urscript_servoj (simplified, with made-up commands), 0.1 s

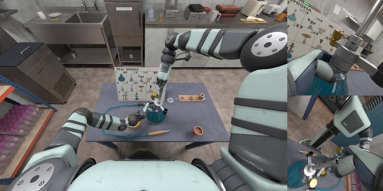R joints 135 9 26 79 -10 -90 -127, 453 -99 1080, 0 0 -100, -92 38 0, 20, tips 13 16 104, 12 62 105, 5 36 62, -8 34 56. L joints 60 23 57 97 -46 24 -39, 453 -97 847, 9 -97 -22, -100 -9 0, 50, tips 14 -10 104, 18 -70 106, 4 -75 105, -10 -85 102. Torso joints 736. Base. Head 0 55. Camera 127 0 1459, 57 0 -82, 0 -100 0
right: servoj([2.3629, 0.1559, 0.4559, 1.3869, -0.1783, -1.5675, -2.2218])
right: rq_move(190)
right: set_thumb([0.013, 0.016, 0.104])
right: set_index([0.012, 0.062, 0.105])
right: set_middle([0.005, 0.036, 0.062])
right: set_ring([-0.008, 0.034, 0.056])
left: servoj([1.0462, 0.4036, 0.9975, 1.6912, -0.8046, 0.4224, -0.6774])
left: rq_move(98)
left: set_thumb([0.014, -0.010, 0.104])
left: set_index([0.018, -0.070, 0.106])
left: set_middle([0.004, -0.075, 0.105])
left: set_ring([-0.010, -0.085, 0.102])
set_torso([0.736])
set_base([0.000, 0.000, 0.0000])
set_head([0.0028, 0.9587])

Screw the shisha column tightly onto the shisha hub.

right: servoj([2.3609, -0.0202, 0.3312, 1.3008, -0.4127, -1.7313, -2.4614])
right: set_index([0.013, 0.062, 0.105])
right: set_middle([0.006, 0.036, 0.062])
left: servoj([1.0436, 0.4029, 0.9966, 1.6896, -0.8084, 0.4202, -0.6806])
left: rq_move(144)
left: set_thumb([0.011, -0.038, 0.098])
left: set_index([0.018, -0.054, 0.104])
left: set_middle([0.004, -0.066, 0.104])
left: set_ring([-0.011, -0.079, 0.103])
set_base([0.000, 0.000, 0.0004])
